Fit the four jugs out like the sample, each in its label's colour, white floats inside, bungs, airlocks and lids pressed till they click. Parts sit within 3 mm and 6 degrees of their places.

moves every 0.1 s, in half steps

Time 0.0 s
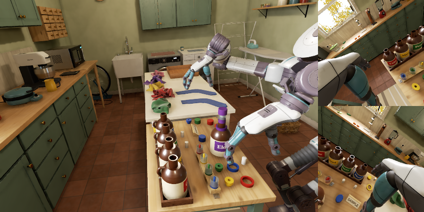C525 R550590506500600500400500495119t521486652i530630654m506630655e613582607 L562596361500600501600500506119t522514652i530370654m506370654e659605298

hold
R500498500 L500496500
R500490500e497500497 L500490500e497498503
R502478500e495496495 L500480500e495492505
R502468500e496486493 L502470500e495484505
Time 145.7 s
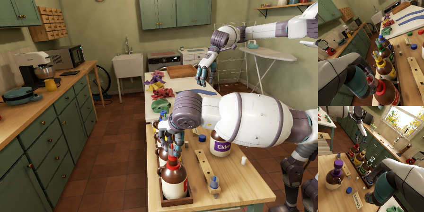C525 R561586506499600499417498445041t522527653i534589655m509588654e646537617 L503614394499600502555503417025t521467653i534420655m509422654e624572356

L500540500500500498500
L500540500i497516494
hold
hold
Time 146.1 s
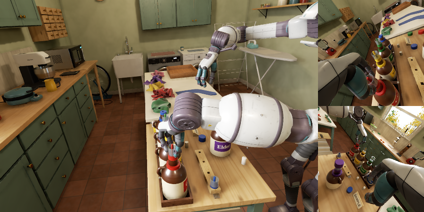C525 R561586506499600499416499445041t522527653i534589655m509588654e646538617 L503615395499600503555503417025t520468653i533421653m509423653e624572357

hold
hold
L500518498
L500504500
L500498500
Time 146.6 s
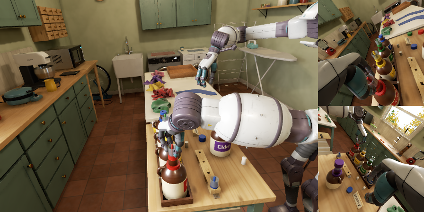C525 R561587506499600499416499445041t522527653i534589655m509588654e646538617 L503615395500600502555502417025t520468653i533421653m509423653e624572356

L500494500
hold
hold
hold
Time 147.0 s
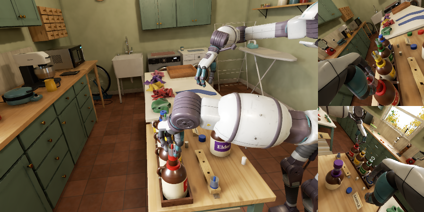C525 R560586506499600499416498445041t522527653i534589655m509588654e646538617 L503615395500600502555502417025t520468653i533421654m509423654e624572356

hold
hold
L502498500t502483496i499508498m500507497
L502500500t499500500i500501500m500501500
Lt500501500i500499500m500499500
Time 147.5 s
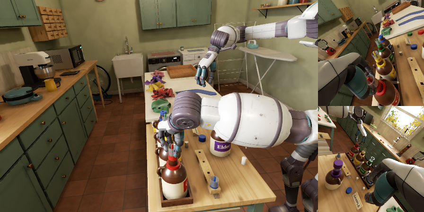C525 R560585506499600499416498445041t522527653i534589655m509588654e646537617 L502614395499600503555502417028t520470653i534420654m509422654e624572356

L502502500
Lt500500499i500499500m500499500
L502500500i500499500
L502480500t500504500i500495500m500495500
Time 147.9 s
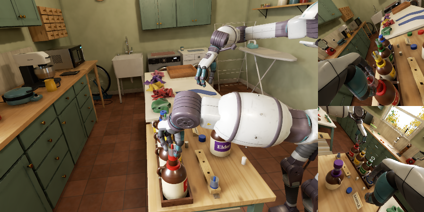C525 R560586506499600499416499445041t522527653i534589655m509588654e646538617 L503613395500600502555502417032t520471652i534417654m509419654e624572356

L502458501t501508500i500489500m500488499
L503440505500498500500i500489500m500485499
L509442510t501504500i500493500m500491500
L522462524i500498501m500497501
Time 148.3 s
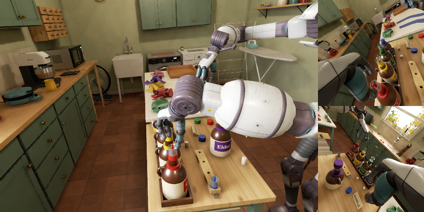C525 R560586506499600499416498445041t522527653i534589655m509588654e646537617 L504602396500600502556502417050t521477653i534407654m509406654e624569354

L539488534500498498500
L557524542500494498500i500501500
L571550543500492500500e557552460
L579570533500492500500
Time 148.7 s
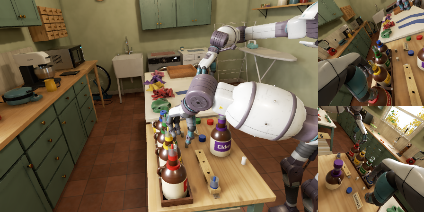C525 R560586506499600499416499445041t522527653i534589655m509588654e646538617 L516608404500600501559501420049t521477653i534408654m509407655e631576349

L579578521500492500500
L575584505502492500500
L572590494501492498500
L569592480500492498500
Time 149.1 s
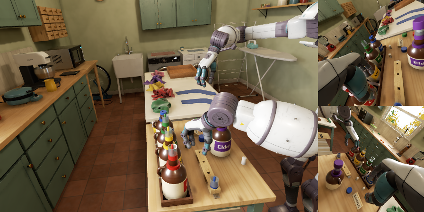C525 R560586506499600499416498445041t522527653i534589655m509588654e646538617 L531625405500600501564501423049t521477653i534408654m509407655e646586340

L566590475500492498500
L562586465500492500500
L555582461500492500500
L541566466
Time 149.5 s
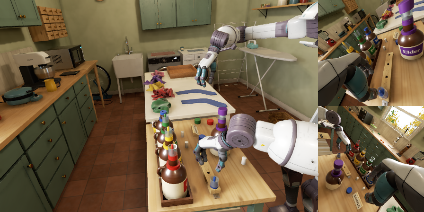C525 R560586506499600499416498445041t522527653i534589655m509588654e646538617 L544643397500600500568500427049t521477653i534408654m509407655e663594333

L527550475500498500500
L513528485500498500500
L506518492
L501508498
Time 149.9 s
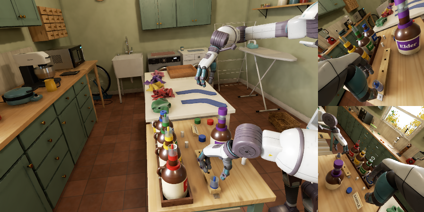C525 R560586506499600499416498445041t522527653i534589655m509588654e646538617 L546647395500600500569500428049t521477653i534408654m509407655e666595332

hold
hold
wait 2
L498522500t500497500i500503500m500504500
L498542500t500496500i500504500m500505500
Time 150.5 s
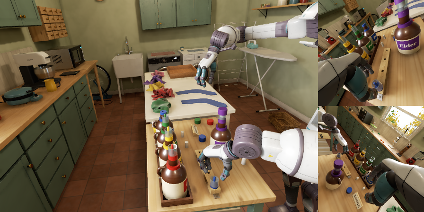C525 R560586506499600499416499445041t522527653i534589655m509588654e646537617 L545649395500600500569500428048t521477653i534408654m509408655e666595332

L500556500i500504500m500505500
L500548500t500497500i500504500m500505500
L500536500t500497500i500504500m500505500
L500522502i500504500m500505500
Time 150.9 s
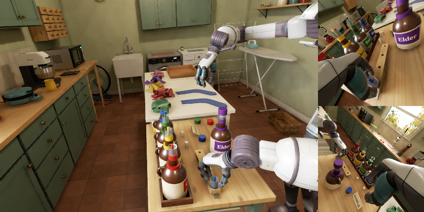C525 R560586506499600499416499445041t522527653i534589655m509588654e646538617 L545659395500600500569500428038t521473653i534413654m509414655e666598335

L500510500t500497500i500504500m500505500
Lt500497500i500504500m500505500
Lt500497500i500504500m500505500
Lt500497500i500504500m500505500
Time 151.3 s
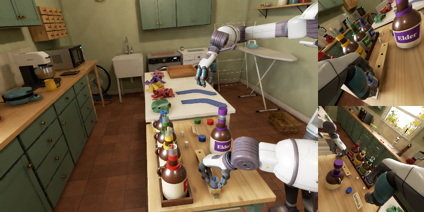C525 R560586506499600499416499445041t522527653i534589655m509588654e646538617 L545660395500600500569500428030t521470653i534418654m509420655e667599335

Lt500501500i500504500m500500499
Li500504500m500499499
Lt501493499i500502499m500504498
Lt502480496i499507498m499510497
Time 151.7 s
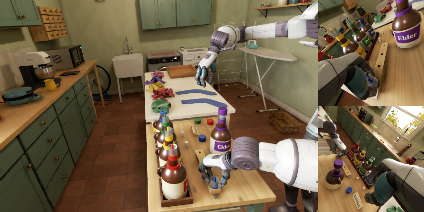C525 R560586506499600499416499445041t522527653i534589655m509588654e646538617 L545660395500600500569500428030t521471653i534421655m509421654e667599335

Lt502478495i499507497m499511497
Lt502478494i498509497m499510496
Lt502477494i498510497m500511496
L500488500t502478494
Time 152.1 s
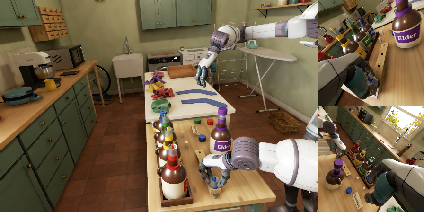C525 R560586506499600499416499445041t522527653i534589655m509588654e646538617 L545660395500600500569500428026t522468653i533421654m508422654e667599335

L500464500
L499442504
L499432513
L497432533t502477493m499512495e480480494
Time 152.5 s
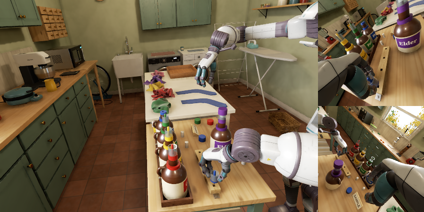C525 R560586506499600499416499445041t522527653i534589655m509588654e646538617 L545650396500600500569500428026t522468653i533421654m509422654e666596333

L494432561
L488432583t502476493i499512497m499513495
L485436594t501475493i498512496
L479438597
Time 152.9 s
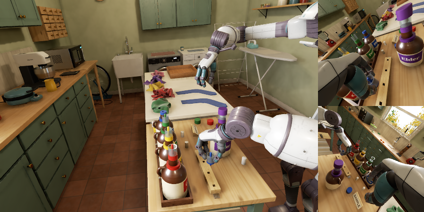C525 R560586506499600499416499445041t522527653i534589655m509588654e646538617 L543637410500600500569500428025t522467653i534421654m509422654e658594337

L475442598i498512496
L469444597
L465444596
L463448597
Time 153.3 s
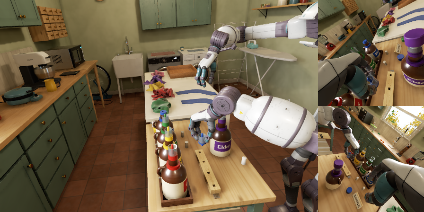C525 R560586506499600499416499445041t522527653i534589655m509588654e646538617 L538625430500600500569500428025t521468653i534421654m508422654e645594348

L458448596
L456450594
L452450593
L449454592
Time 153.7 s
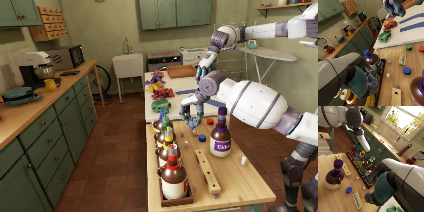C525 R560586506499600499416499445041t522527653i534589655m509588654e646538617 L529615450501600500569500428025t521468653i534421654m508422654e631590363

L443456591t503472491i498513496m500515493
L439458590t503469490i498515496m499516493
L436462589500500502500i498515495
L431466586
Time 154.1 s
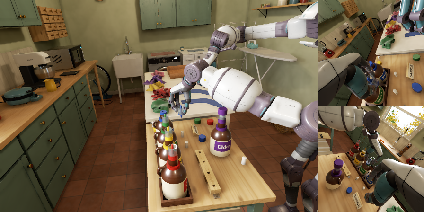C525 R560586506499600499416499445041t522527653i534589655m509588654e646538617 L517607468501600500569500427025t521467653i534421654m508423654e619583381

L427470583
L424478579
L423490575
L432506561
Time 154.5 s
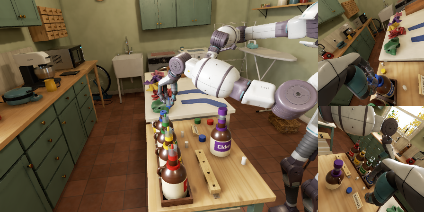C525 R560586506499600499416499445041t522527653i534589655m509588654e646538617 L502602484501600500569499427025t521468653i534422654m508423654e609572402

L450518540
L472524519
L487520505
L495512497
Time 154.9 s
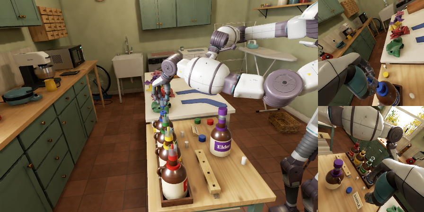C525 R560586506499600499416499445041t522527653i534589655m509588654e646538617 L495606491501600500569500427025t521468653i534422654m508423654e606567412

hold
L500504500
hold
hold
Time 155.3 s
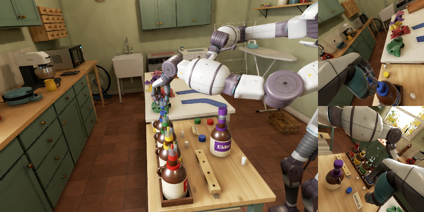C525 R560586506499600499416499445041t522527653i534589655m509588654e646538617 L495607490500600500569500428025t521468653i534422654m508423654e607568412

hold
hold
hold
hold
L500506500499500502500
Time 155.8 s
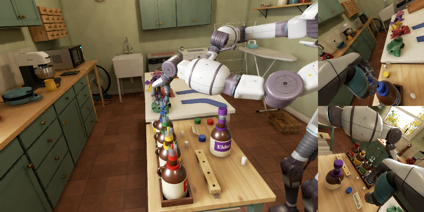C525 R560586506499600499416499445041t522527653i534589655m509588654e646538617 L495607490500600500569501428025t521468653i534422654m508423654e607568411

L502512501497500505500
L502516501
L500512500
L500512498
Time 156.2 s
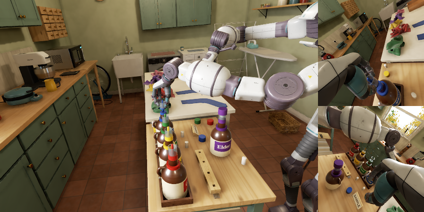C525 R560586506499600499416499445041t522527653i534589655m509588654e646538617 L495609490498600499569501428025t521468653i534422654m508423654e607570411

L500512500e499500496
L500512500
L500506500
L500504500
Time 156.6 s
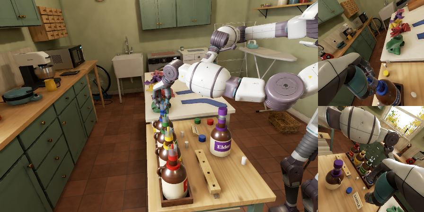C525 R560586506499600499416499445041t522527653i534589655m509588654e646538617 L495611490498600499569501428025t521468653i534422654m508423654e607570411

L500502500
hold
hold
L500512500
L500522500
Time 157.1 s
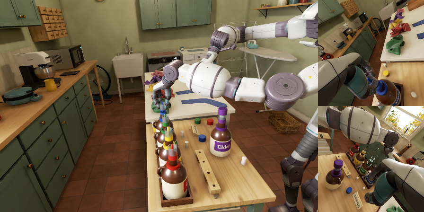C525 R560586506499600499416499445041t522527653i534589655m509588654e646538617 L495612490498600499569501428025t521468653i534422654m508423654e607570411

L500530500
L500528500
L500532500t505468490m500516493
L500540498
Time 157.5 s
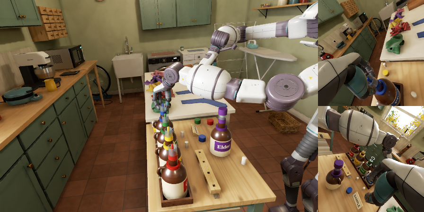C525 R561586506499600499416498445041t522527653i534589655m509588654e646537617 L495615490497600499569502428024t520468653i534422654m508423654e608571412

hold
hold
L500536498
hold
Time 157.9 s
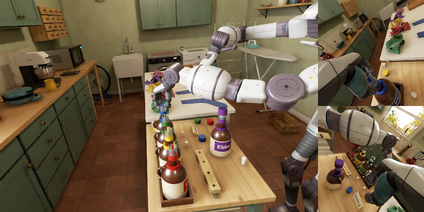C525 R561586506499600499416499445041t522527653i534589655m509588654e646538617 L495615491497600500569502428024t521468653i534423653m508423653e608571412

hold
L500518498
L500504498
L500498500
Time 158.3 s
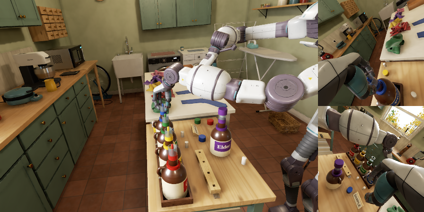C525 R560587506499600499416499445041t522527653i534589655m509588654e646538617 L495615491497600499569501428025t521468653i534422653m508423653e608572411

L500496500
L500496500t503468489i497513496m499514494
hold
hold
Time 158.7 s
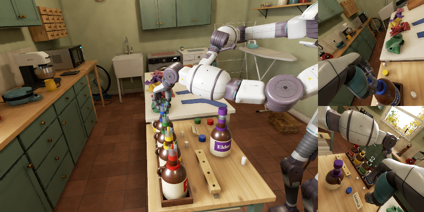C525 R560585506499600499416498445041t522527653i534589655m509588654e646538617 L495615491497600499569501427025t521468653i533422654m508423653e608572411

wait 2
L500500500t502483496i499507498m500508497
Lt500501500i500501500m500501500
L502502500i500499500m500499500
hold
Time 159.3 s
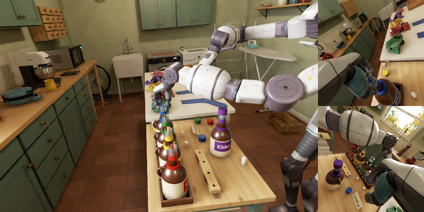C525 R560585506499600499416498445041t522527653i534589655m509588654e646537617 L495615491497600499569501427028t521471653i534421654m508422654e608572411

Lt500499500i500499500m500499500
L500500498t500500499i500499500m500499500
L500480500t500504500i500495500m500495500
L502456500i500493500m501491500
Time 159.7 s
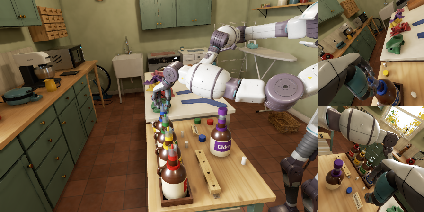C525 R560586506499600499416499445041t522527653i534589655m509588654e646538617 L495612491497600499569501428034t521472653i534417654m508419654e608571411

L505428497500502500500t500502500m501493500
L514418491500504498500t500499500
L528428481500506498500t500498500
L546452475501508498500e506504445
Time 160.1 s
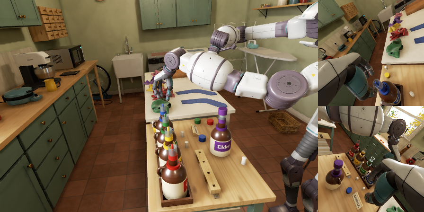C525 R560586506499600499416498445041t522527653i534589655m509588654e646537617 L499596488497600499567501425039t521472653i534413654m509413654e606567407

L561490463501510498500
L570514457500510498500
L572548457500512498500
L569574460501514496500
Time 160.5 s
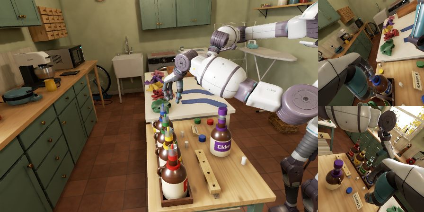C525 R560586506499600499417498445041t522527653i534589655m509588654e646538617 L512601480497600499561501421038t521472653i534413654m509413654e611575392

L560594466501516496500
L551602472501516496500
L540610476500516498500
L532612480500516498500
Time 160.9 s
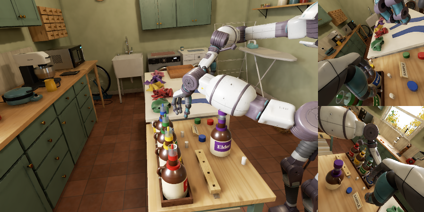C525 R560586506499600499416498445041t522527653i534589655m509588654e646538617 L522621474498600500552501414038t521472653i534413654m509413654e620587384

L523614484501516498500
L518614490501514498500
L513612495500512498500
L509606496500510498500
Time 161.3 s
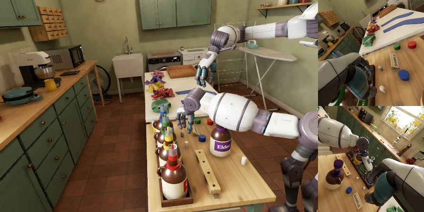C525 R560586506499600499416499445041t522527653i534589655m509588654e646538617 L526644472500600500543500410038t521472653i534413654m509413654e626595384

L505584497500508498500
L503562497500506500500
L502534500
L502520500
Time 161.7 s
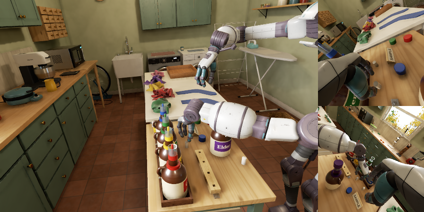C525 R560586506499600499416499445041t522527653i534589655m509588654e646538617 L526655472500600500540500408038t521472653i534413654m509413654e628599387

L500508502
hold
hold
hold
hold
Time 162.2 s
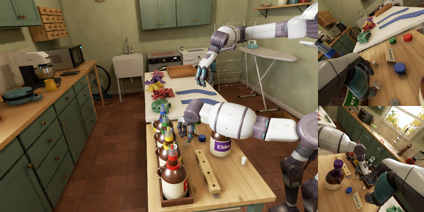C525 R560586506499600499416499445041t522527653i534589655m509588654e646538617 L526656472500600500540500408038t521472653i534413654m509413654e629599387

L500518498t500497500i500502500m500503500
L500534498t500495500i500504500m500504500e501502504
L500542500
L498532500t500496500i500504500m500504500
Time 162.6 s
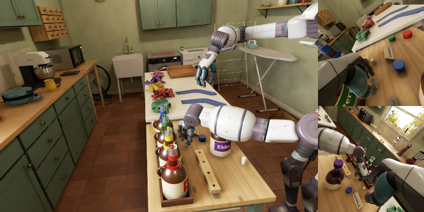C525 R560586506499600499416499445041t522527653i534589655m509588654e646538617 L526662472500600500540500408030t521467653i534416654m509417654e629600388

L500526500t500496500i500504500m500504500
L502518500m500504500
Lt500496500i500504500m500504500
Lt500496500i500504500m500504500
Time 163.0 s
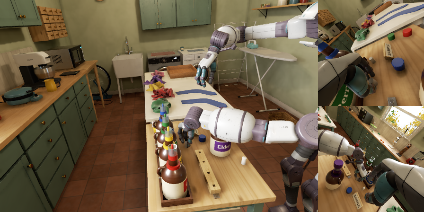C525 R560586506499600499416499445041t522527653i534589655m509588654e646538617 L526664472500600500540500408022t522463653i534421654m509422654e629601389

Lt500496500i500504500m500504500
Lt500496500i500504500m500504500
Lt500496500i500504500m500504500
Lt500496500i500504500m500504500
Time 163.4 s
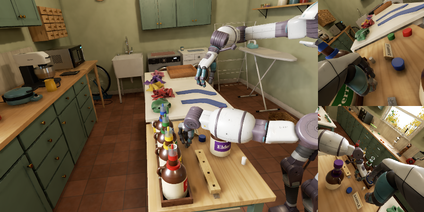C525 R560586506499600499416499445041t522527653i534589655m509588654e646538617 L526665472500600500540500408014t522460653i534425655m509426654e629601389

Lt500501500i500499500m500501500
Lt500496499i500501500
Lt501492498i499503499m500502499
Lt501490497m500503498
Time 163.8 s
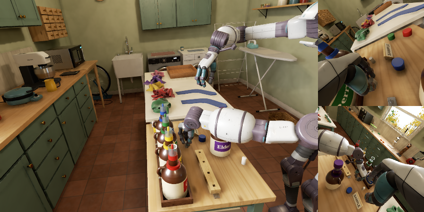C525 R560586506499600499416499445041t522527653i534589655m509588654e646538617 L526665472500600500540500408012t522458653i534425655m509426654e629601389

Lt500494498
L500488500i499505499
L500466500t500495499
L498436499i500504499m500502500
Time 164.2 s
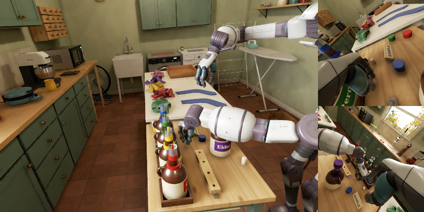C525 R560586506499600499416499445041t522527653i534589655m509588654e646538617 L526660472500600500540500408012t521459653i533425655m509427654e629600388

L497410495
L494392491
L493388485i499503499
L489390478
